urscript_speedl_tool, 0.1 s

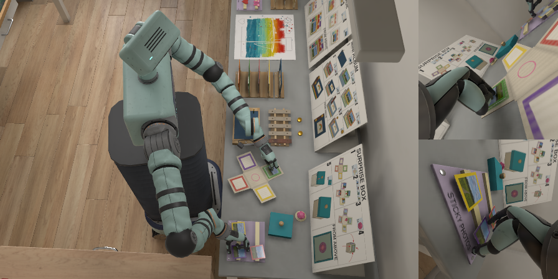R 20 1583 362, 5 85 -53, 100 0 10, 39, tips 13 4 105, 13 74 105, 5 37 62. L 173 1591 708, 24 91 -34, -53 41 74, 0, tips 18 -37 68, 15 -41 104, 5 -37 62. Base. Camera 1603, -5 88 47, 100 6 0

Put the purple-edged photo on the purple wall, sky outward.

speedl(in_tool([0.000, 0.000, 0.000, 0.00, 0.00, 0.00]), a=5) # right
rq_move(132) # right
set_thumb([0.000, 0.000, 0.000]) # right
set_index([0.000, 0.000, 0.000]) # right
set_middle([0.000, 0.000, 0.000]) # right
speedl(in_tool([0.003, 0.002, -0.001, 0.00, 0.00, 0.00]), a=5) # left
rq_move(255) # left
set_thumb([0.000, 0.000, 0.000]) # left
set_index([0.000, 0.000, 0.000]) # left
set_middle([0.000, 0.000, 0.000]) # left
set_base([0.000, 0.000, 0.00])
